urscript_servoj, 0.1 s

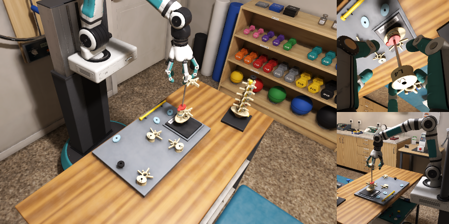R joints -5 5 111 -2 56 11, 545 34 301, 15 -1 -99, 99 -9 15, 80, tips 0 -48 147, 45 -15 147, 29 39 147, -28 38 147, -45 -14 147. Torso joints 675. Base. Camera 943 -790 921, -35 65 -68, 84 54 8
servoj([-0.0805, 0.0818, 1.9376, -0.0281, 0.9762, 0.1849])
rq_move(126)
set_thumb([0.000, -0.048, 0.147])
set_index([0.045, -0.015, 0.147])
set_middle([0.029, 0.039, 0.147])
set_ring([-0.028, 0.038, 0.147])
set_little([-0.045, -0.014, 0.147])
set_torso([0.675])
set_base([0.000, 0.000, 0.0000])

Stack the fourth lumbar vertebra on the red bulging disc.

servoj([-0.0810, 0.0835, 1.9459, -0.0286, 0.9654, 0.1861])
rq_move(151)
set_thumb([0.000, -0.047, 0.147])
set_middle([0.016, 0.037, 0.145])
set_ring([-0.016, 0.036, 0.145])
